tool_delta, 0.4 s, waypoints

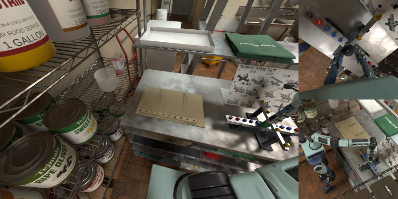R 710 522 332, 0 100 0, 75 0 67, 38. Base. Camera 678, 0 75 66, 100 0 0

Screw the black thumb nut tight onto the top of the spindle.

R500501500500500598490 B500500500
